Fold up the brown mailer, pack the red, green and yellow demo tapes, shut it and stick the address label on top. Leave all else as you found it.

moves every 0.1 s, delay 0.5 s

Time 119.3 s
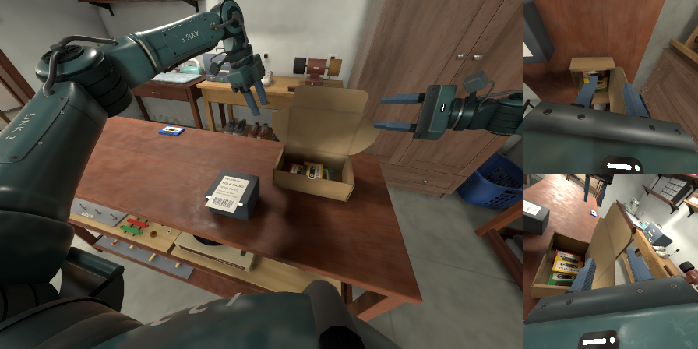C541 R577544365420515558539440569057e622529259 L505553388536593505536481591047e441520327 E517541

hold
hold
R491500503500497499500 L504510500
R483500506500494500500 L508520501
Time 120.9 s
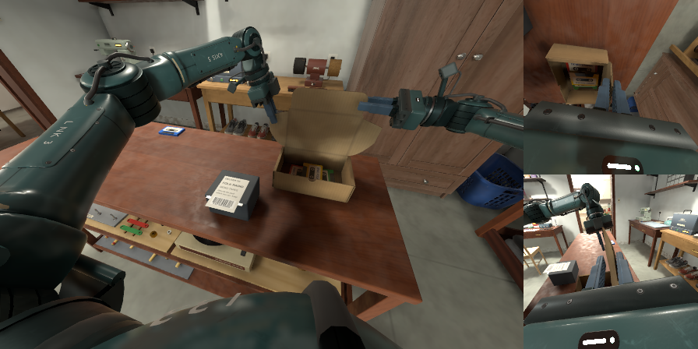C541 R567541369409501541540483590012e612534272 L512564388537593505530483594003e444525328 E517541

R499504490520497495500 L498501501
R497508486537498490500e513506487 L498502502
R497511484546498487500e514508487 L498502502
R498514485548498485500
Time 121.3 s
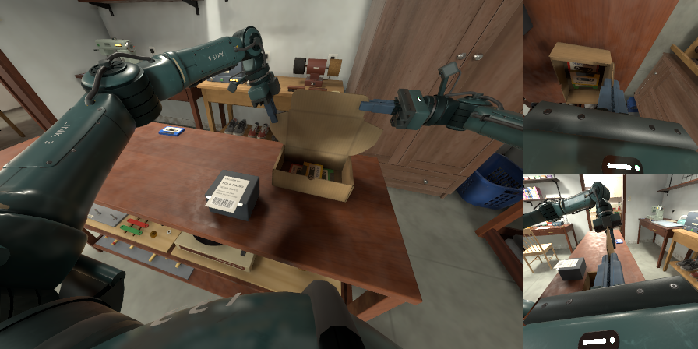C541 R567541367405501533532483593002e610534275 L513564387537593505530483594002e445525328 E517541

R499517487548498485500
R500519489547499485500
R501520492547499484500
R501521495548499484500e502516498
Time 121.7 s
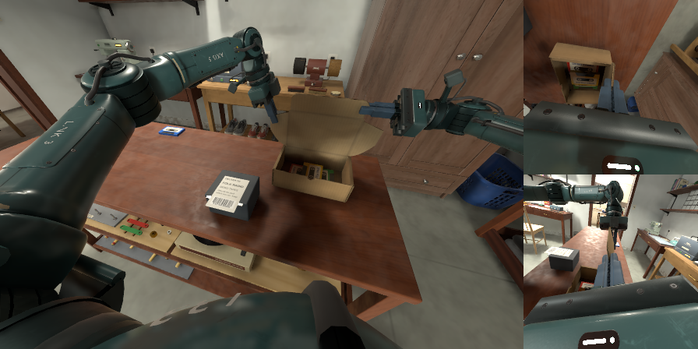C541 R565543362405500531524434571002e614536271 L513564388538592505530482594002e444525328 E517541

R502522499548498484500e497515503
R503521502547499484500
R505520505547499484500
R505519507547500484500
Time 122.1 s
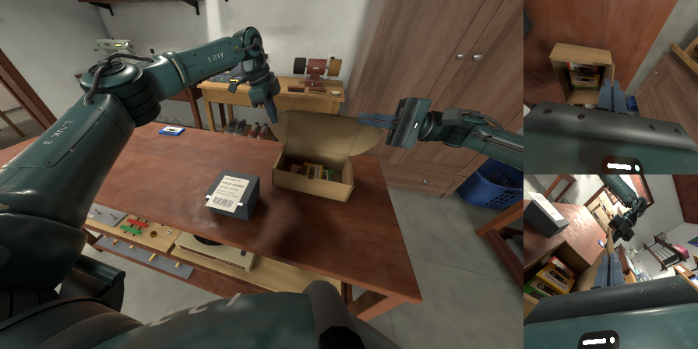C541 R564549358405499531508402521002e618543267 L513564388538592506530482594002e444525328 E517541

R506517510547500485500
R505515510540500487512
R503506501505500498500
R502495490469501509514e513490489
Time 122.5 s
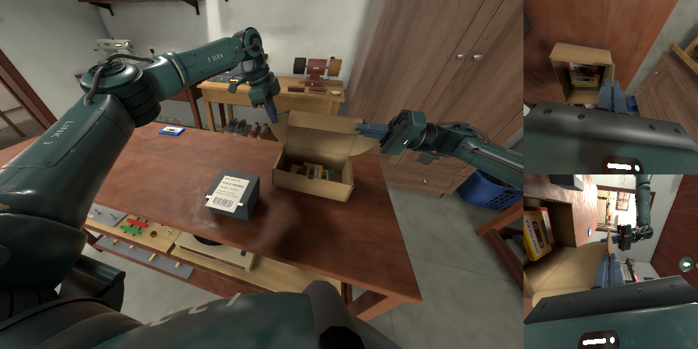C541 R564555360405499530486413454002e616549269 L513564388538592505530482594002e444525328 E517541

R514486484456501513500e519481482
R527484483462501509510 Le499497499
R529479490482501493500
R520472498502500477500
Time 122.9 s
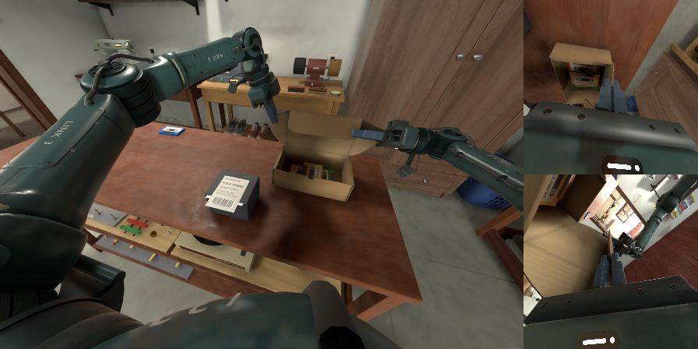C541 R566559361404500530477437426019e612554272 L512564388538592505530483594002e444525328 E517541

R513473503515498468500
R510480505519495465500
R509489506520492464500
R509496506518489464500
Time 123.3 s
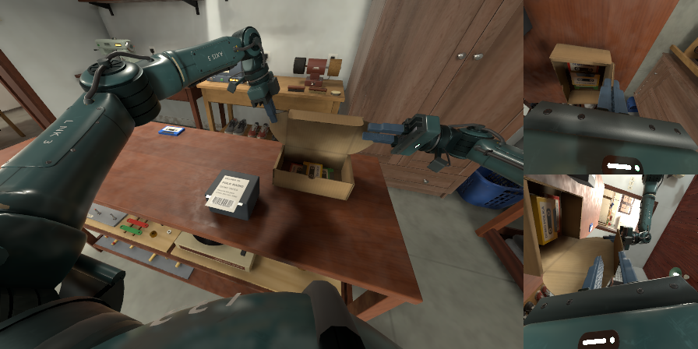C541 R574553356405507530480411458030e619545265 L512564388538593505529483594002e444524328 E517541

R510504506517487464500
R510508506515485464500
R510511505513483464500
R509512505511481465500
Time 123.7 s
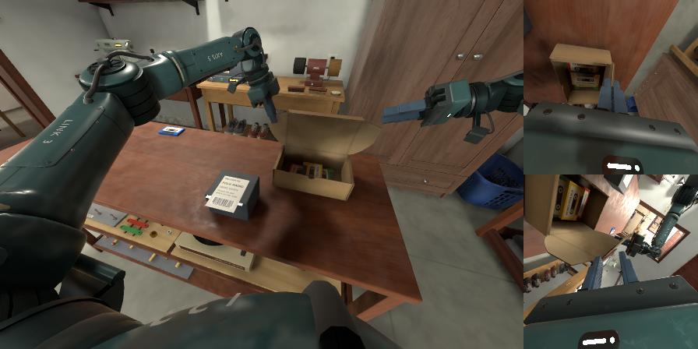C541 R579544358418549531444449435030e616529267 L512564388538592505529483594002e444524328 E517541

R509514505508479465500
R509513505506480467500
R505508504503487479500
R502503502501495492500
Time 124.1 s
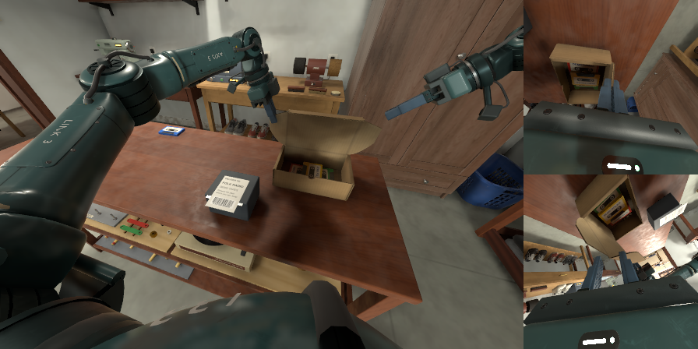C541 R584548360446579529447495416030e610520271 L512564388538593505529483594002e444524328 E517541

hold
hold
R501508507500500501500
R501516515500499501496
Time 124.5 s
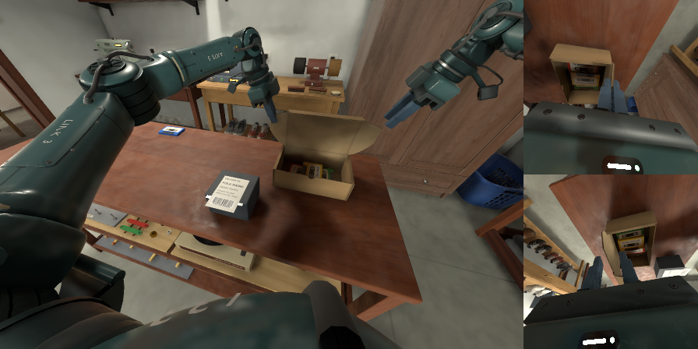C541 R586552362472593525470517406030e604515274 L512564388538593505529483594002e444524328 E517541

R498524516
R494526511500499500474
R495517505
R498507501
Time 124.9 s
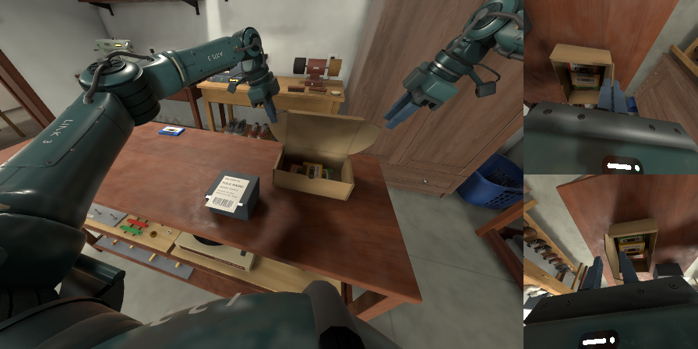C541 R587553363472593526471517406030e603515275 L512564388538593505529483594002e444524328 E517541

R500500500
hold
hold
R500500500500503500500 L500502499500498500500
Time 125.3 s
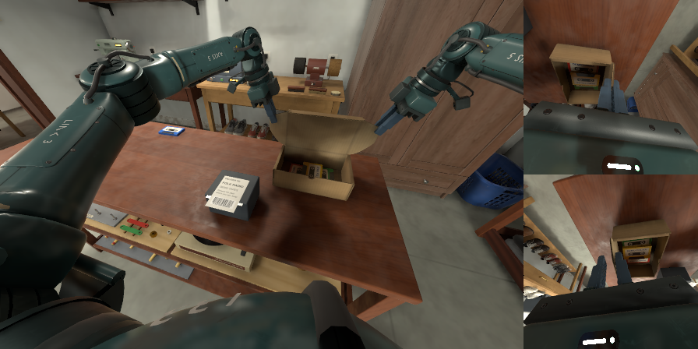C541 R585562368472593525472517405009e600521280 L512564388538593505529483594002e444524328 E517541

R498501495501516502500e515489485 L499502494500484497500
R495503489502531505500 L498503488499470495500
R491504486502540506500 L499503484498461493500
R489503487501543507500 L501503483497457493500
R486503489501544508500 L505503483497455492500
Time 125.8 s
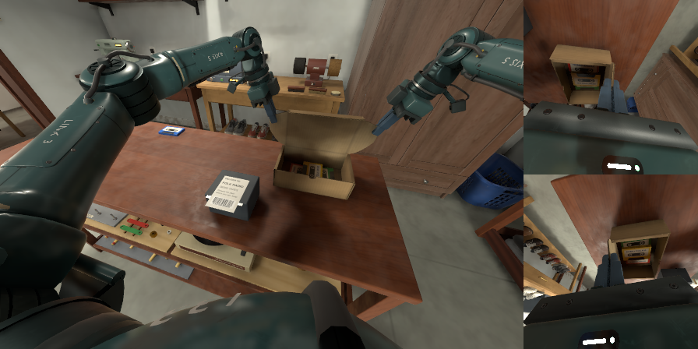C541 R585562368472592525472517406002e600520279 L512564388537593505529483594002e444524328 E517541

R485502490502545508500e490468489 L508503484497455492500
R483502493502545508500 L511503485497455492500
R483501496502545508500 L513502487497456492500
R482502499503544508500e476486511 L514502489498456491500e528481498
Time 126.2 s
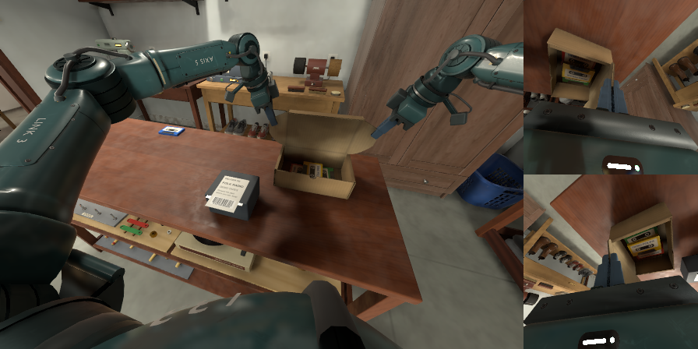C541 R582564363482589541427515434002e609513268 L512565382538590524476485596002e430521325 E517541

R482503500505544507500e482501516 L516503490499456491500
R486508496510532504500e496508510 L511507489506468491500
R491512490517514499500e509509499 L502512486514485491500
R494516486520503495500e517512495 L497517485519497492500
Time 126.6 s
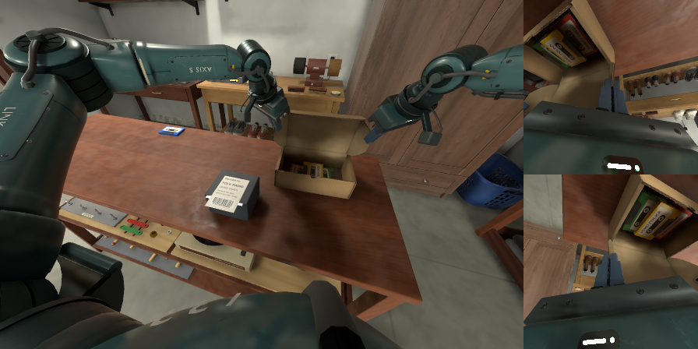C541 R575565360502587550400506493002e602500266 L516566376526587543421493561002e433514323 E517541

R495518486520501494500e513513499 L496519485520500493500
R496519488520500494500 L496520487520500493500
R497520489520500493500 L497521488520500493500
R497521490520500493500 L498522490520500494500
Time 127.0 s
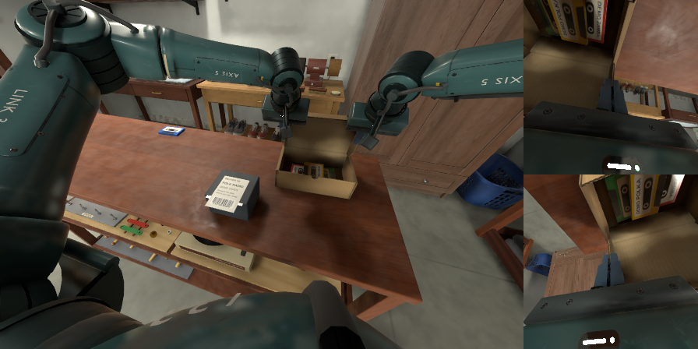C541 R570567359519581555407498536002e600501269 L520568372513581557402501522002e441508322 E517541

R497521492520500494500e497527518 L498523491519500494500
R497515495515500496500e495520515 L499517493513501495500
hold
hold
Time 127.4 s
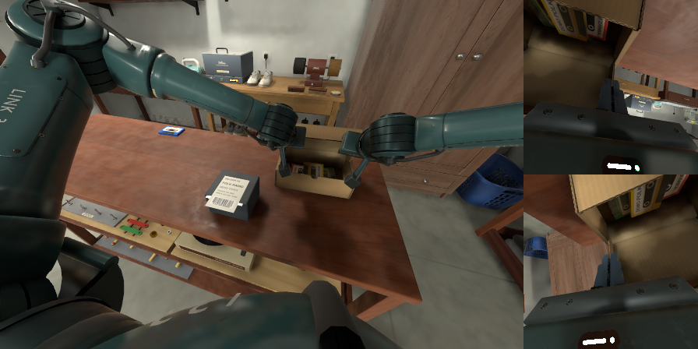C541 R568573353526557578407495535002e605508270 L518575366520557580402504522002e440512324 E517541

R500500502 L501503499
R500500502500500499518
hold
hold
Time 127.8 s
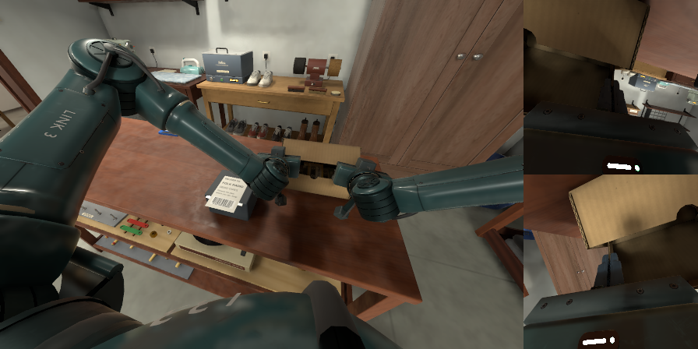C541 R567580349530534589406492534002e604516275 L517581363524533591403506523002e444520327 E517541

hold
hold
R497497492
R494494480
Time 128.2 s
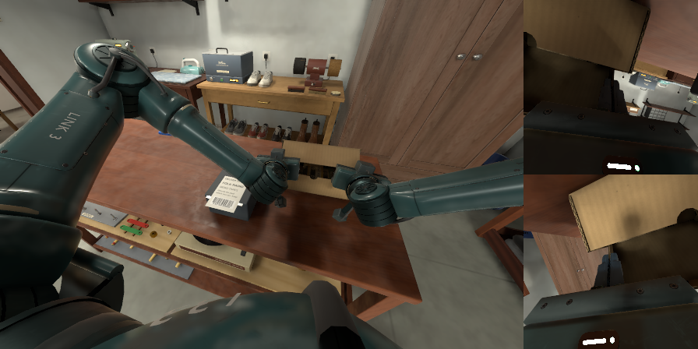C541 R567581350529534589406492534010e604516275 L517581363524533591403506523002e445520327 E517541

R491491470497499499500e501489493
R492489465494497497500e503482488
R493485462489495494500e504473480
R493481461484492491540e504465472
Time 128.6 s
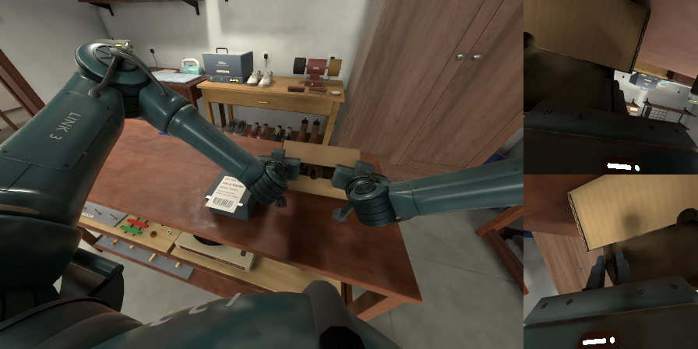C541 R567580350530534589406493534020e604516275 L518581363524533591403506523002e445520327 E517541

R490477473478487485540e498456467
R488473490472482480540
R486471502470479479540e479454469
R486472507472478481500e478465477
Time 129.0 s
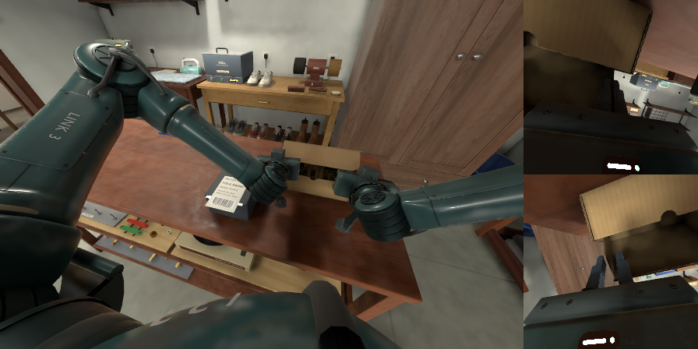C541 R563576336528538588405498531020e605509270 L518581363525533591403507524002e444520327 E517541

R487475509474477483534
R488482512475475486500e495500505
R489489517474473488500e507522524
R492497522473472490500e505532536
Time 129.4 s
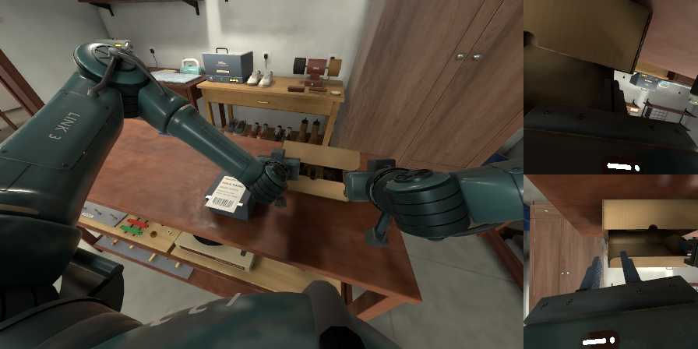C541 R559566328522561576404527507043e601490256 L518581363525533591403507524002e444520327 E517541

R494505529472469492500e493532542
R495510534472467494500
R496512534475469497500
R497510531479472500500
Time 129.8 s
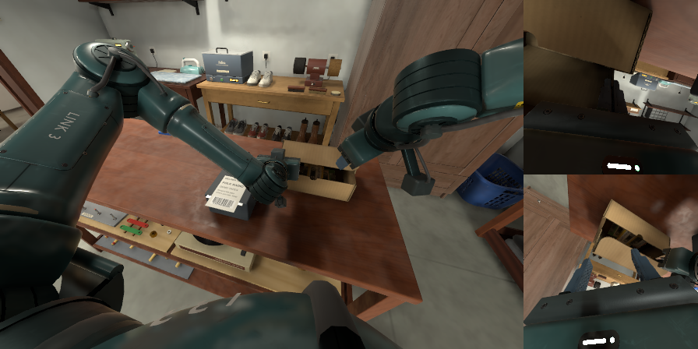C541 R552556333515584552421542456082e598489258 L518581363525533591403507524002e444520327 E517541

R498507523485479501500
R499503512493489501500
hold
hold
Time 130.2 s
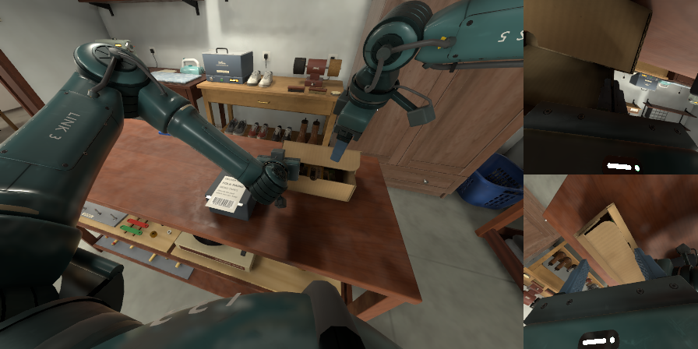C541 R550558344507597523449523417082e592502276 L518581363525533591403507524002e444520327 E517541

hold
hold
hold
hold
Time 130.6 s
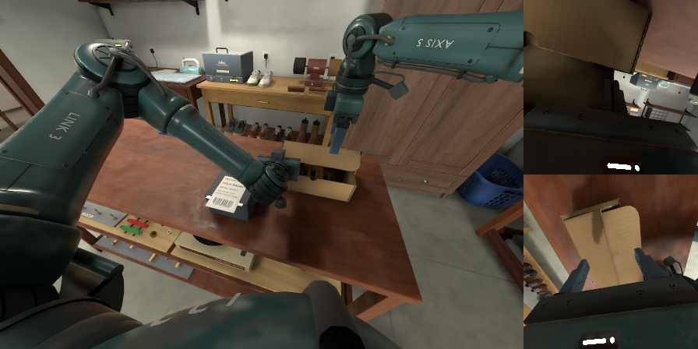C541 R549561352501600506472506404082e584509283 L518581363525533591403507524002e444520327 E517541

R502517497500500500494
R502530494
R502525495
L499502501499500500518
hold
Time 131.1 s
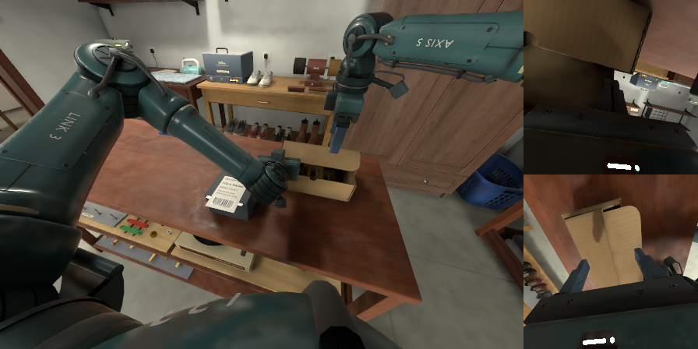C541 R549561352502600506471507404082e584509283 L518581363525533591403507524002e444520327 E517541

hold
hold
L500499498
L497496487
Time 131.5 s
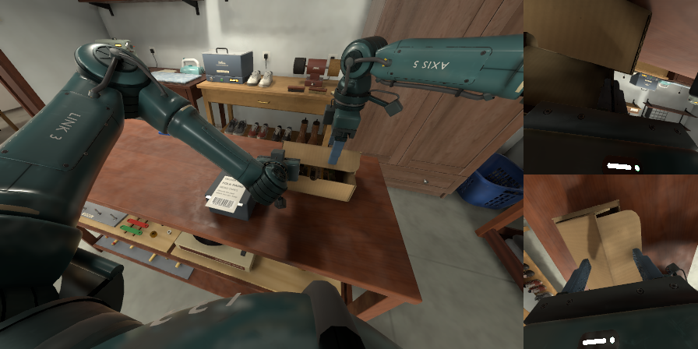C541 R550569350502600506471507404076e588511283 L517582363525533591403507524005e444520327 E517541

L493493476498500501500
L485494478493503505500e482484493
L479497487487508509500e465477487
L479500502483513511500e449483484
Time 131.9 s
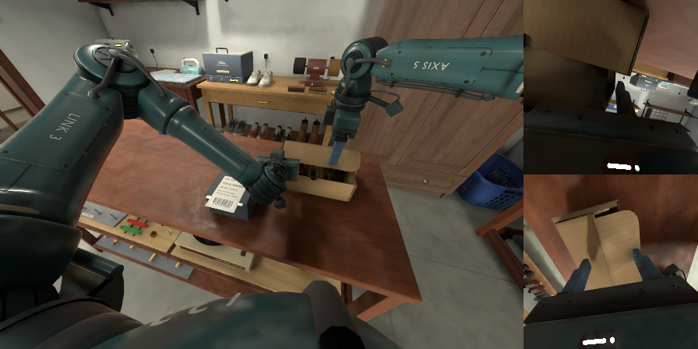C541 R550569350502600506471506404076e588511283 L517582363525534591403507524020e444520327 E517541

L485504514484516510500e447498486
L497509525490517505500e461516493
L508514531496515502500e478528502
L511519525499509501500e495532508
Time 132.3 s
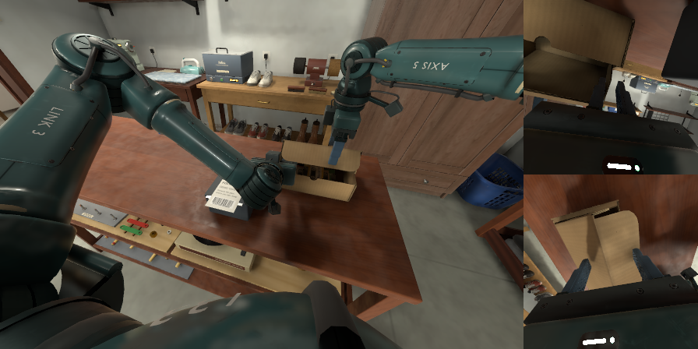C541 R550569350502600506471506404076e588511283 L512579355527544586404503529020e436514324 E517541

R500502500502500499488 L509521514e503523508
R501509501512500496500 L505514505501501499500
R501516502523500493481
R502517503529499491500
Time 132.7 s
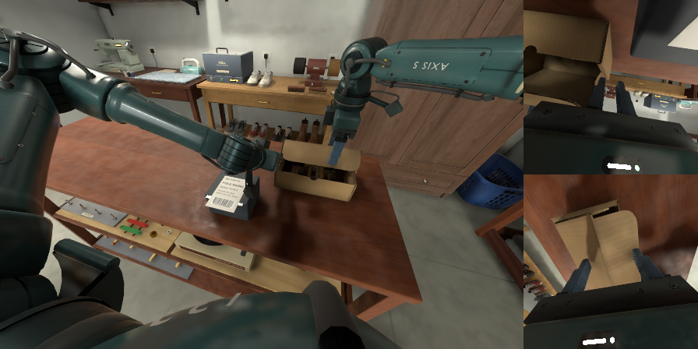C541 R550569350502600506471506404076e588511283 L510583364540559570413500549020e420519321 E517541

R502514503531499491486
R501511503532499491500
R500511501530499492494
R498513498522499494500e493497503 L500510500
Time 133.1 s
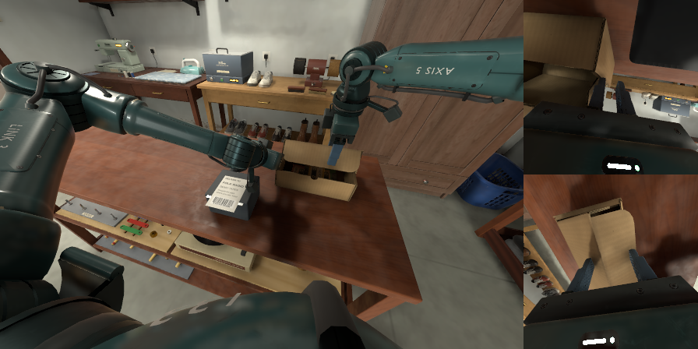C541 R550572351508597523472525407056e592509280 L512586368543557570415501552020e420525323 E517541

R497516495512500497500e494502506 L499508500498500503500
R498513493494500502500e498501502 L494496497499500505500
R499508493478500506500 L487483493499502509510
R499503493471501508500 L478469483501509524500
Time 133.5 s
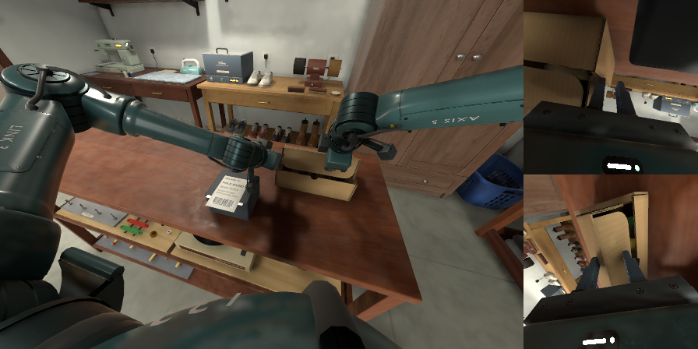C541 R551576351519575564479566428039e593503276 L512586368544557570415501552020e420525323 E517541

R497505491471501509512 L472464475504517539500
R496510491474500508500 L470473475508522544500e495464480
R497514492479499506516 L471485480511525542500e489488488
R498518495485500504500 L473498487516527537500e484507495
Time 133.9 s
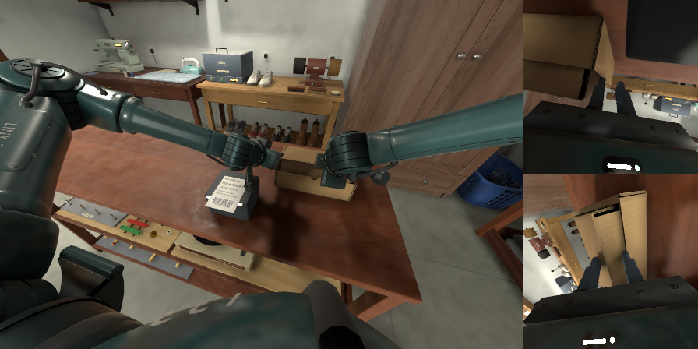C541 R550582348518578560478563425039e592503276 L510583366541560569416496554025e418521321 E517541

R500517498491500503500 L476507492521528533500e479521499
R500512499496500501500 L478514496523528531500e477531501
R500502500 L481515498523525528500e478534501
R502483500500500500500 L488509498515515518500e486523500
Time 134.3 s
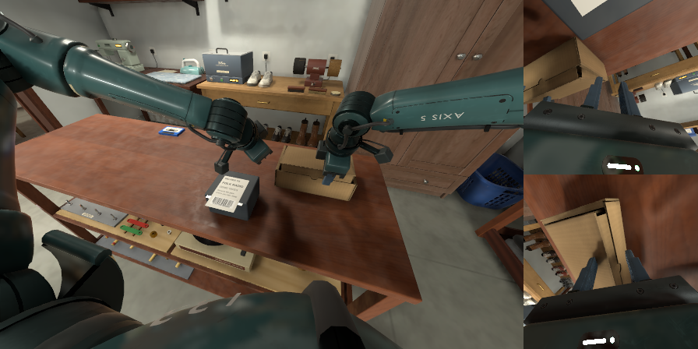C541 R548585345508596528473529408060e593509279 L498572357523571566451450571030e415506314 E517541

R508466502501501503460
R525462505503502513460 L500499500501501501500
R543471509505503523460 L501500500
R554480511507505529460
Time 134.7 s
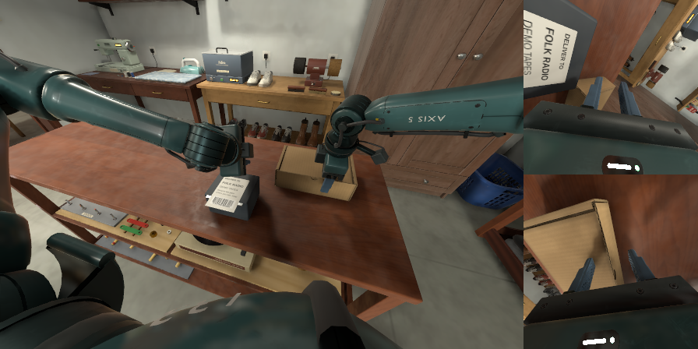C541 R548589344506598520472521406060e593512281 L488576354523557579508418557030e406518313 E517541

R556484512507505530460
R556485512506504531500
R554487511505503529500
R535492507504502518500
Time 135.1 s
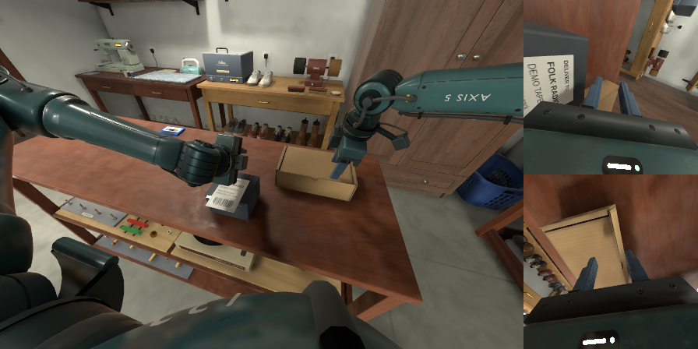C541 R558576346489596524467519408041e605512272 L487577354524555580516416552030e404520313 E517541

R512497503502501507500
hold
hold
hold
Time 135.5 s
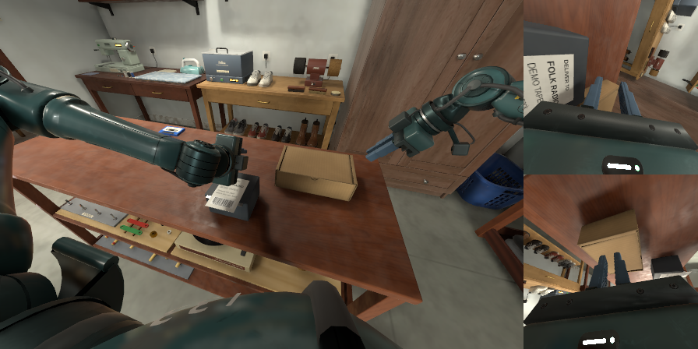C541 R581569350451580534454510412005e622527258 L487577354524555580515416553030e404520313 E517541

hold
R499500500
R498500500
hold
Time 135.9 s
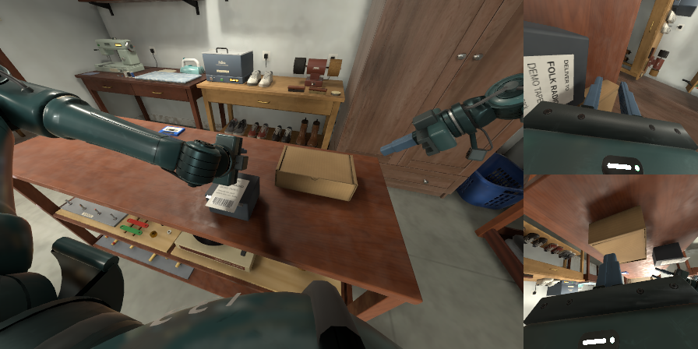C541 R585568351446576536453509412000e623529257 L487577354523555580515416553030e404520313 E517541

hold
hold
B496500500
B486500500
B472500500
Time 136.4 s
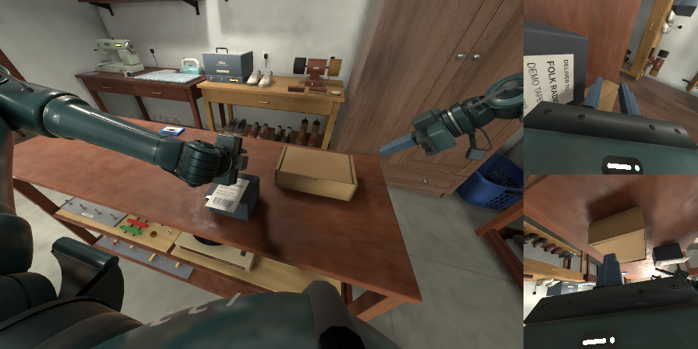C541 R584568351447576536453509412000e623529257 L487577354523555580515416553030e404520313 E517541

B458499500
B447499500
B440499501
B438499501
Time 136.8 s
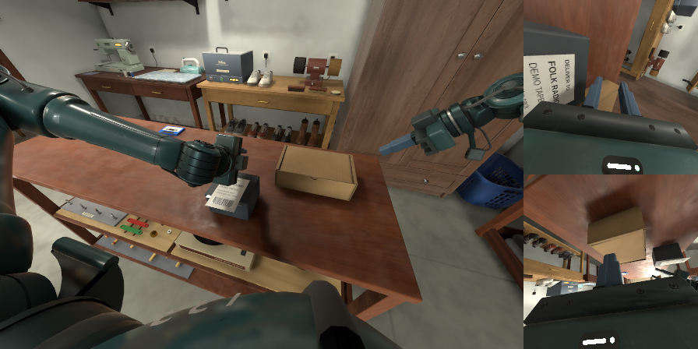C542 R584568351447576536453508412000e623529257 L487577354523555580515416553030e404520312 E517541

B441499501
B448499500
B459499500
B472499500
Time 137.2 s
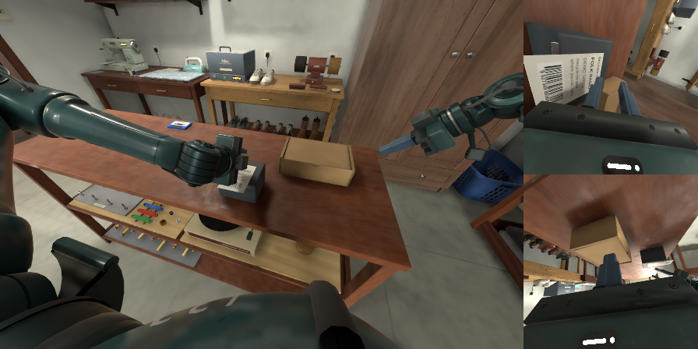C541 R584568351447576536453509412000e624529260 L487577354523555580515416553030e405520316 E517541

B487500500
hold
hold
hold
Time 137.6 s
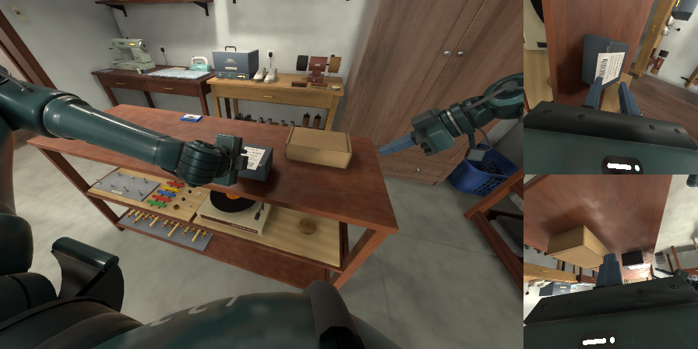C541 R584568351447576536453509412000e623529258 L487576354524555580515416552030e404520313 E517541

hold
hold
L501513505e501514505
L502525510e503523509
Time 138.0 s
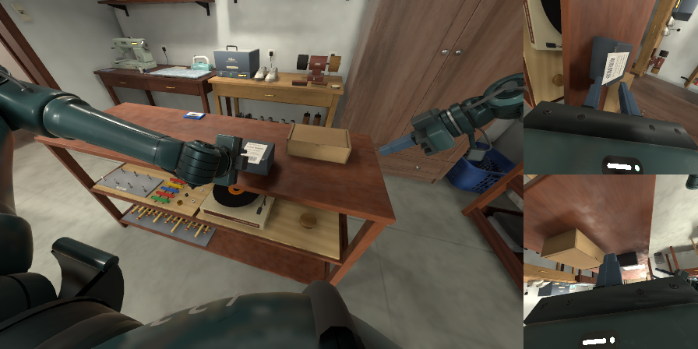C541 R584568351447576536453509412000e623529257 L487577354523555580515416553030e404520313 E517541

L503526516
L506516520
L506507522
L506502522500500500470
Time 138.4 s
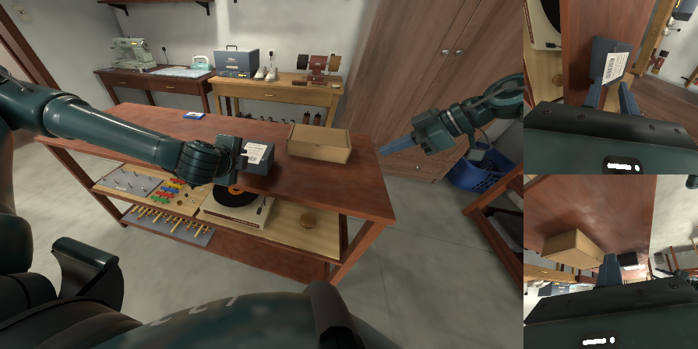C541 R584568351447576536453509412000e623529257 L488578355523555580515416552030e404522314 E517541

L504498515
L502495506
L501492501
L500492500
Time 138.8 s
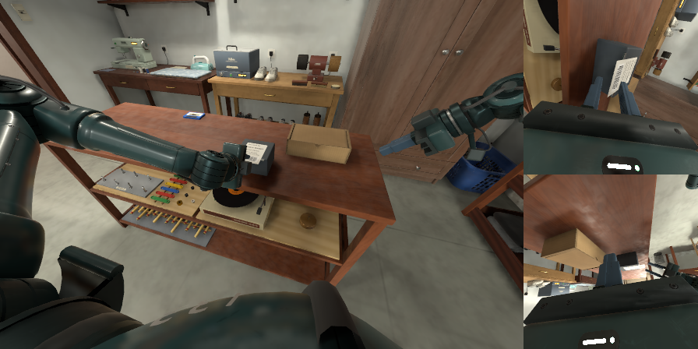C541 R584568351447576536453509412000e623529257 L490586363523555580515416553030e407527317 E517541

L500496500
L500498499
L501489502500500500500e501491498
L502478506
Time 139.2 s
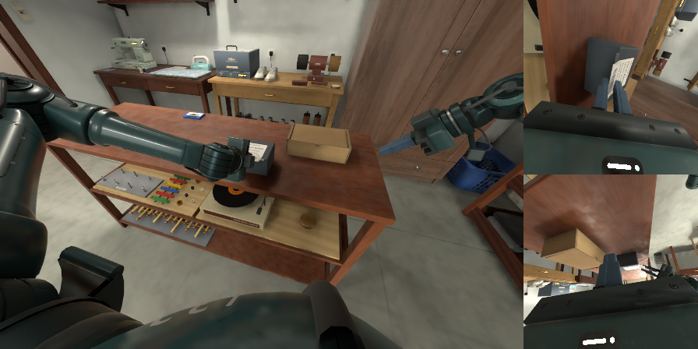C541 R584568351447576536453509412000e623529257 L491585367523555580515416553003e408527318 E517541

L503470509
L503467509
L502463510
L502462509e500482493
